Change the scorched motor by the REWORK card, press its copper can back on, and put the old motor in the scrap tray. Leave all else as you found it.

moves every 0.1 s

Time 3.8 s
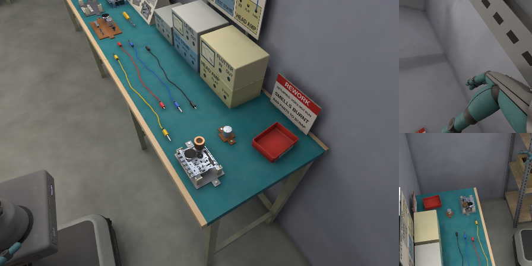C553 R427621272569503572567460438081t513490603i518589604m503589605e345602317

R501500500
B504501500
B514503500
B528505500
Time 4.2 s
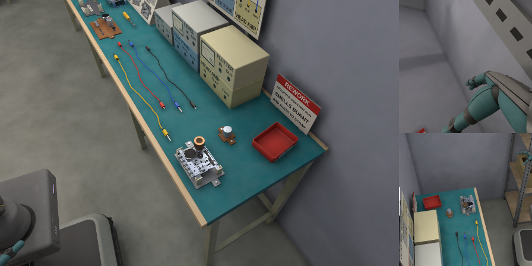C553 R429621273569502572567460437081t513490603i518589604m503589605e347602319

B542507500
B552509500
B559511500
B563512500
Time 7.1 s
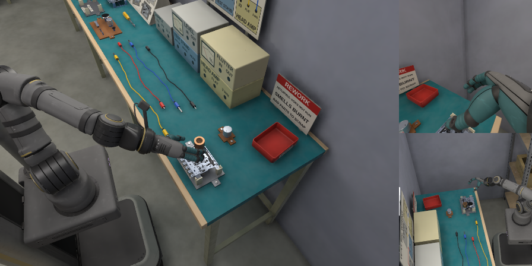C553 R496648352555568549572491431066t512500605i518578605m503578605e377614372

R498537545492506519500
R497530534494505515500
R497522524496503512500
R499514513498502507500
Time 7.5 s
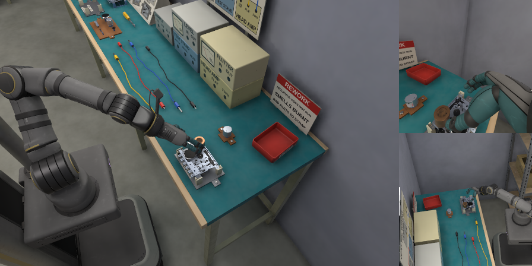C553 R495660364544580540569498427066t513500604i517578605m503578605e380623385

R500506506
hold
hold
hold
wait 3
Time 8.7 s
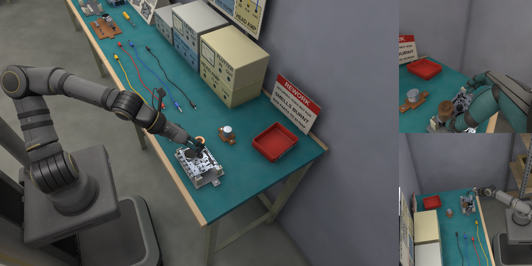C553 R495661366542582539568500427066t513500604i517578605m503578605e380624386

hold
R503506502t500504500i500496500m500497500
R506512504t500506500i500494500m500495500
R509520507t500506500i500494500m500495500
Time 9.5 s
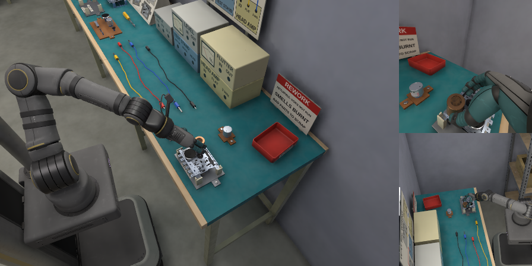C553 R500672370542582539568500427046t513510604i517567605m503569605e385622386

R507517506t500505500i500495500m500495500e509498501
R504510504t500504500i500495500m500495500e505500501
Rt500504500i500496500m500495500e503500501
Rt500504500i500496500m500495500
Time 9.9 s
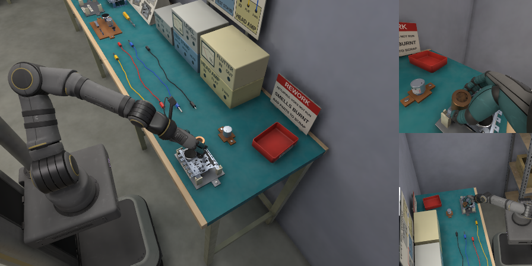C553 R501675371542582539568500427035t513515604i517562605m504563605e387622387

Rt500504500i500496500m500495500
Rt500504500i500496500m500495500
Rt500499500i501500500m500499500
Rt500507499i500496499m500498499
Rt501515497i500492498m500496498
Rt501520495i499488497m500494498
R501500500
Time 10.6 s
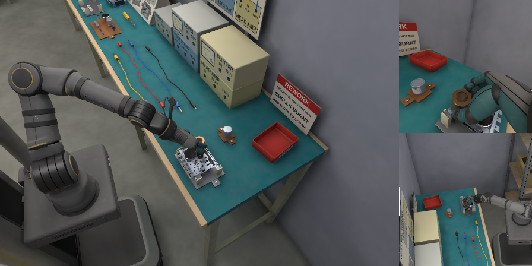C553 R501675371542582539568500427029t513518604i517559605m503559605e387622387

Rt502519495i499487497m500493498
Ri500487497
hold
R501500500501499501500
R500500501505499503500
R499500502509500505500
R499500503512500507500
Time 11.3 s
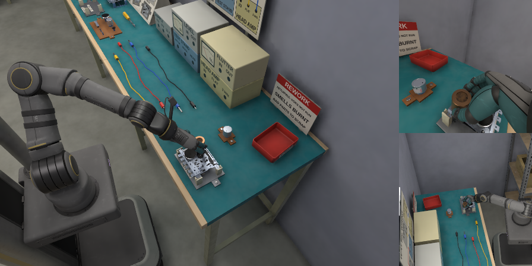C553 R501675372540581542568504427029t513518604i518560605m503560605e388620385

R498500504512500507500
R498499504509500506500
R498498504
R499497504t504516496i499485496m501489497
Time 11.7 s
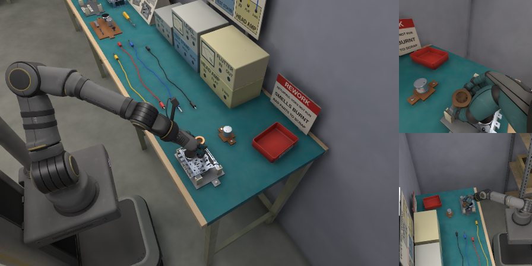C553 R501675372536579550567515427030t511520604i518561605m503562605e390617383

R499496504501499501500
R500496502496499498500e495507506
R500496501492499495500e492511510
R502499498489499493500e492513512
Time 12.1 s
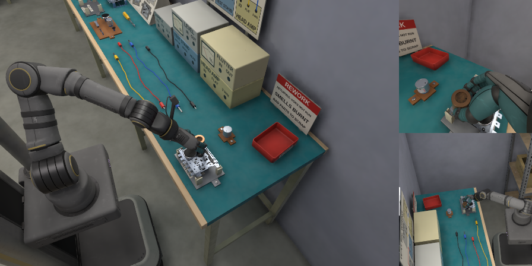C553 R500674372536580549568514428029t511520604i518561605m504562605e389619384

R503500496489500493500
R503501496492500495500
Rt503519495m500493498
hold
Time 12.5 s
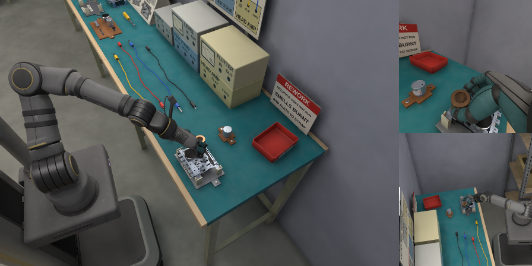C553 R501674371542582539568500427029t514518605i518559605m504559605e387622387

hold
hold
hold
hold
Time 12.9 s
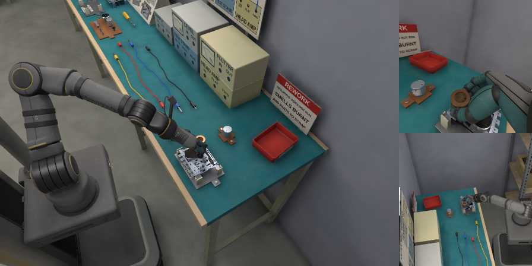C553 R501674371542582539568500427029t515518605i518559605m503559605e387622387

R501501499t500519495
hold
hold
hold
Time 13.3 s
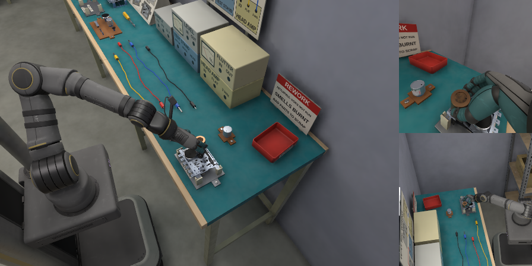C553 R501674371542582539568500427029t514518605i518559605m503559605e387622387

hold
R501495499t500518495i499489497m500495498
R501489499t500515497i499490498m500495499
R501483499501500501500t500513497i499491498m500496499
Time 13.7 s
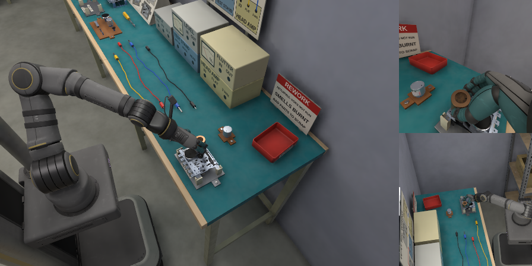C553 R501673371542582539568500427029t513518604i518559605m503559605e387622387

R500480500t500508499i499495499m501497500
R500476501501500501500
R498474504501500501500i500494499
R494477510502500501500m500497499
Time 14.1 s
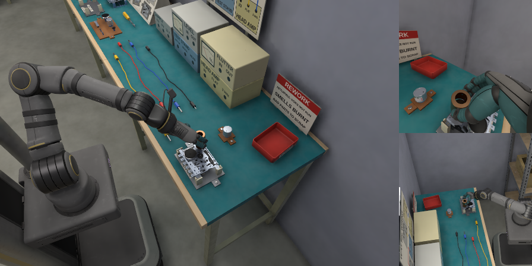C553 R501666371541582540568502427031t513517605i517560605m504560606e386623388

R488484519502500502500
R480492531502500502500
R474497540502500502500e473526511
R471500544502500502500e471528510
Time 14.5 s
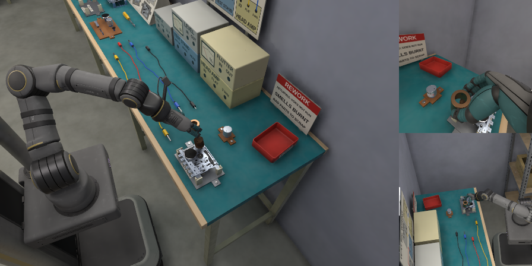C553 R496662380540582542568504427030t513517605i518560605m503560606e380628390

R472504543502500502500e473527508
R477513535502500502500e478522505
R484525525e483517503
R491538514e489513502
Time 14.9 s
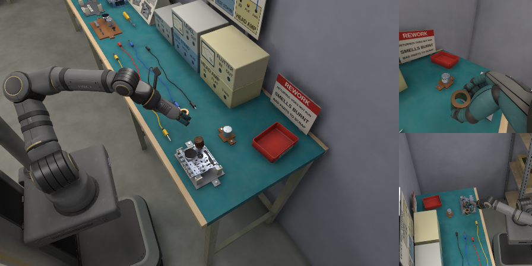C553 R487665392538582543568507427030t513517605i518560605m503560606e372636392

R496546506e494509502
R499547501e498506502
R500542499e500503502
R500532499e501502501
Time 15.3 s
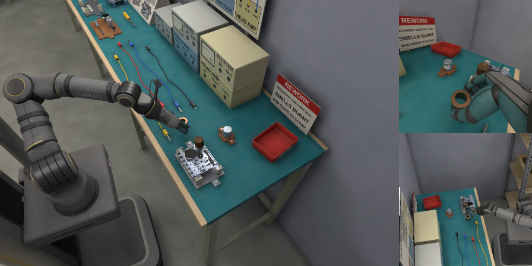C553 R486678394538582544568507427030t513517605i518560605m503560606e371638393

R500522499e502501501
R501515499e502501501
R501511499
hold
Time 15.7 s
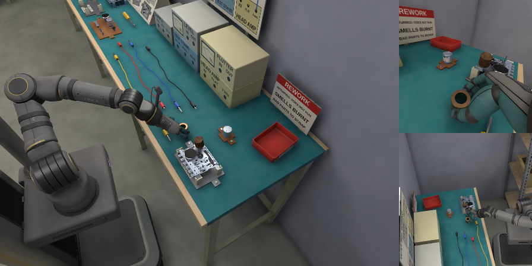C553 R486686394538582544568507427030t513517605i518560605m503560606e371639393

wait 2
Rt500507498i499496499m500498499
R501500500t500502500i500499500m500499500
Rt500499500i500501500m500501500
Rt500499500i500501500
Rt500498500i500502500m500502500
R501498500t500498500i500502500m500503500
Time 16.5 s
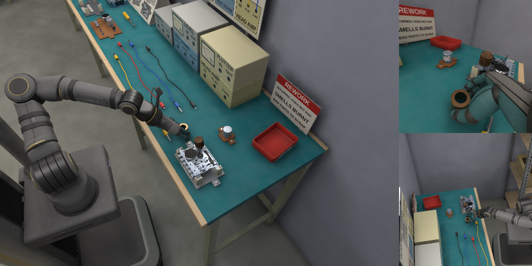C553 R486687394538582544568507427034t513515605i518562605m503561605e371639393

R501492499t500495500i500505500m500508500
R501484499t500491500i500510500m500513500
R500472499499500499500i500510500m500510500
R500461499
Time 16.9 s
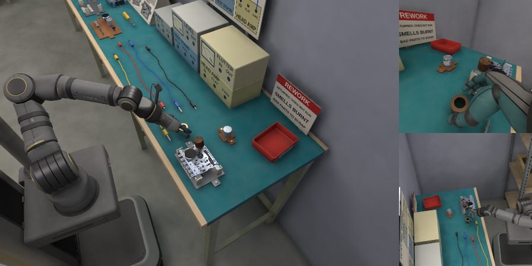C553 R486681394538582543568507427053t513507605i518572606m503573605e371639393

R502454496498500499500m500501500
R504453491498500499500e503495499
R507461480e507490498
R511472469499500498500t499500500e510485496
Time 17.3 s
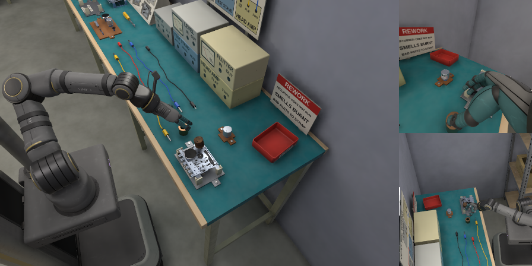C553 R487667390539582542568505427055t513505605i518573606m503573605e371637392

R515484457499500498500e514478493
R518493448498500498500e517473490
R518497447498500498500e519472488
R516500452e519474487
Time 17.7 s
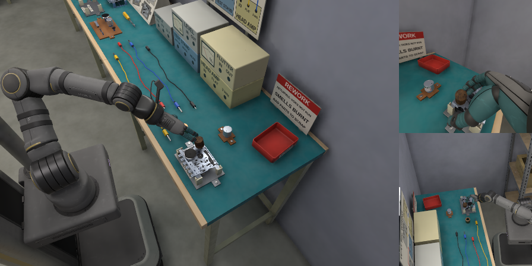C553 R493664375541582540569502427056t512505605i518573606m503573605e376629389

R512500462499500499500
R509500473499500499500
R506500484
hold
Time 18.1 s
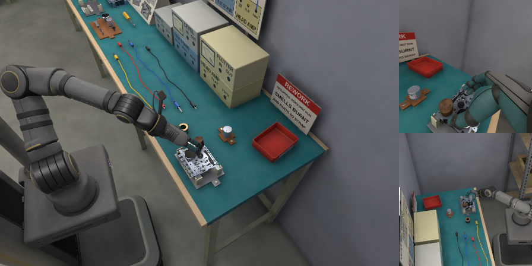C553 R495664366541582540569501427056t512505605i518573606m503573605e381623386

hold
hold
hold
R503506505497500495500t500504500i500496500m500495500
R505513510494500491500
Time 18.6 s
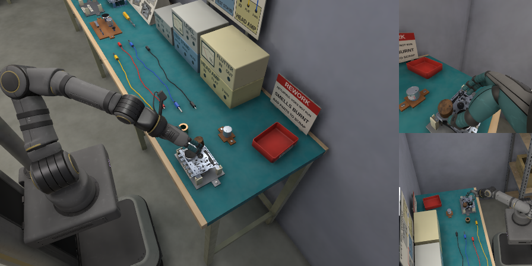C553 R496665367543581538569498427052t512507605i518571606m503571606e381623386

R508520514492501489500i500496500m500495500
R511524514493501491500t500504500i500495500m500495500
R512522512t500504500i500495500m500495500
R512519508t500504500i500495500m500495500
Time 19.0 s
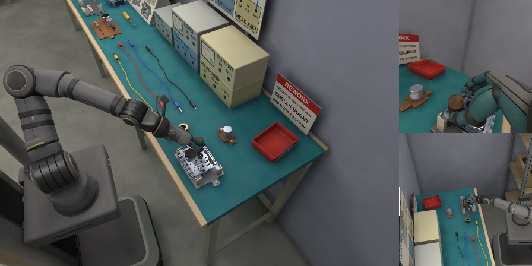C553 R499672371551580532567486427041t513512605i518566606m503564606e380626388

R508512505t500504500i500495500m500494500
R505506502t500504500i500494500m500494500
Rt500504500i500494500m500494500
Rt500505500i500494500m500494500
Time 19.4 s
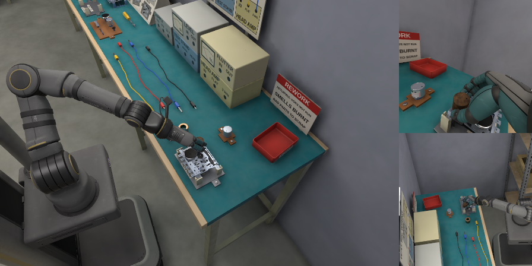C553 R501674372552579532567486427030t513516605i518559606m503558606e383625389

Rt500505500i500494500m500494500
Rt500502500i500500499m500500499
Rt500505499i500497499m500498499
Rt501509498i500494498m500497498
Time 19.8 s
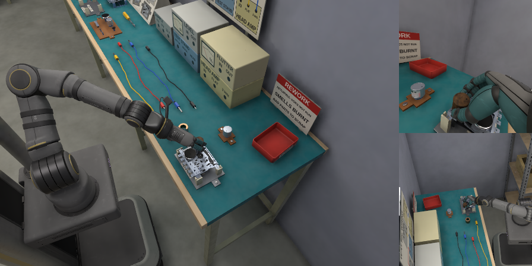C553 R501674372551579532567486427027t513518605i518557605m503557605e383625389

Rt501510498i499493499m500496499
Rt501510498i499492499m500495499
hold
R500499500t500507499i500495499m500496499
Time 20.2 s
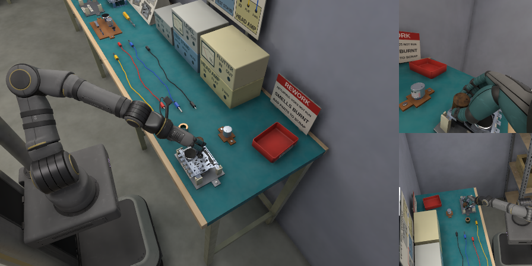C553 R501674372552579532567486427026t513518605i518556606m503556606e383625389

R500495500
R500490500
R500485500
R500484499
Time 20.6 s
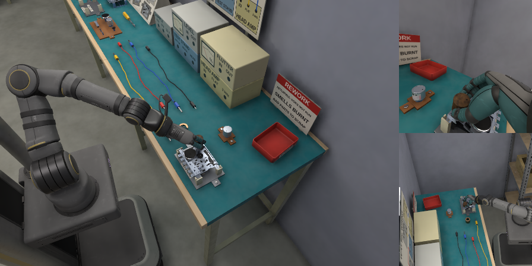C553 R501671372552579532567486427026t512518605i518556606m503556606e382626389

R501488499
hold
hold
hold
hold
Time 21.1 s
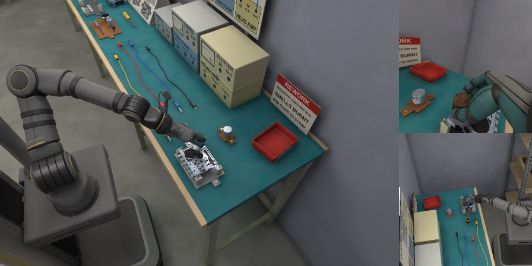C553 R501669372551579532567486427026t512518605i518556606m503556606e381627390

R510499499
R520499499501500501500
R535498498501500502500e537491501
R546497498502500503500e549492501
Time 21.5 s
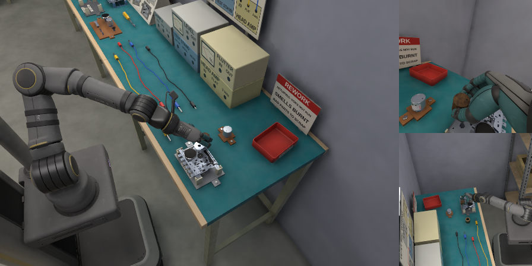C553 R508668372550580533567487427026t512518605i518556606m503556606e387625390

R557496498502500503500e560495501
R564497498502500504500t501509498i500494498e566500499
R564501498502500504500t501510498e566505497
R559507498502500503500t501511498e561511495
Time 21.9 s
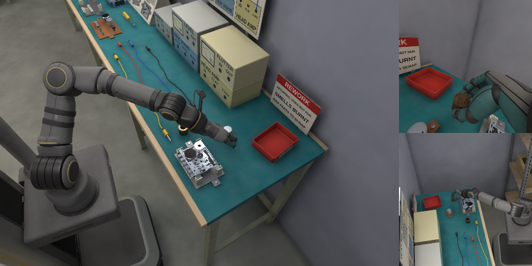C553 R527668371547582534568492427026t512518605i518556605m503555606e407625390

R546518498
R532527499501499501500
R517534499
R507535499
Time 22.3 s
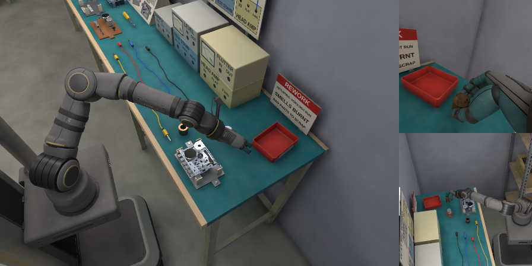C553 R537676371545582535568493427026t512518605i518556605m503556606e421628388

R502529499
R500521499t501509498i499495499
R500514500t501508499i499496499m501497499
R500510500
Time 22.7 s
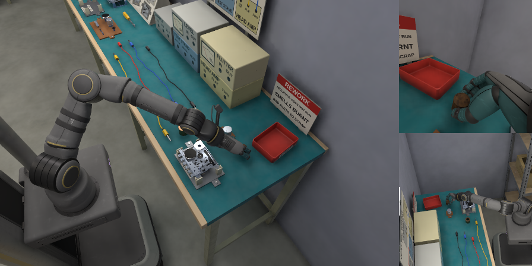C553 R538684371545582535568493427026t513518605i518556605m503556606e423629388

hold
R500503499
hold
hold
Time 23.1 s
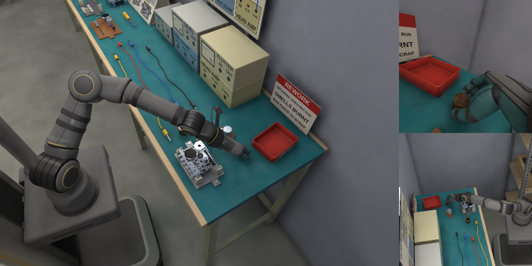C553 R538685371545582535568493427026t513518605i518556605m504556606e423629388

hold
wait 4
R500499500t500504499i500498499m500498499
Rt500499500i500499500m500499500
Ri500501500m500501500
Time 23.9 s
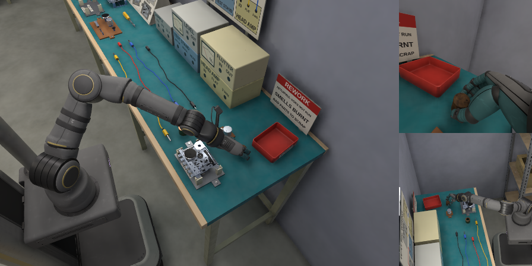C553 R537685371545582535568493427028t513516605i518557605m504556606e423629388

R500499499t500499500i500502500m500502500
Rt500498500i500503500m500503500
R500498499t500497500i500503500m500503500
R500491499t500493500i500509500m500510500
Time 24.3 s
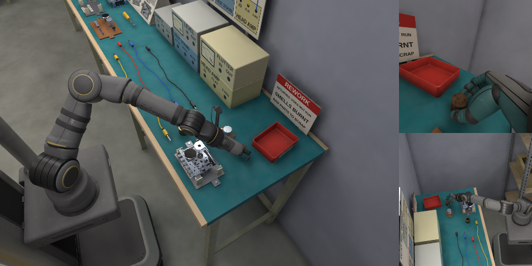C553 R537684371545582535568493427034t513514605i518560605m504559606e423629388

R500482500501500500500t500489500i500513500m500514500
R497471502502500500500t500492500i500511500m500512500
R493466506503500500500
R484470513503500501500t500499500
